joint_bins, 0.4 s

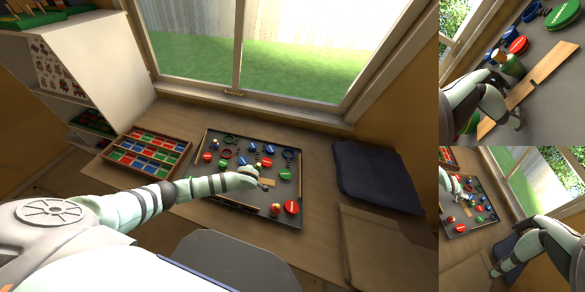R joints 116 133 -87 135 136 -81 29, 298 -365 442, -1 0 -100, 92 39 -1, 81, tips 13 -10 103, 18 89 104, 3 90 105. L joints 34 12 -54 83 23 -88 95, 464 18 4, 0 0 -100, -100 -8 0, 28, tips 13 -12 91, 13 -67 92, 5 -37 62. Torso joints 300. Camera 103 24 664, 60 22 -77, 32 -95 -2

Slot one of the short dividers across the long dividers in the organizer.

128 128 128 128 128 128 128 255 128 128 128 128 128 128 128 128 128 128 129 128 128 128 129 128 88 128 128 128 128 128 128 128 128 128 128
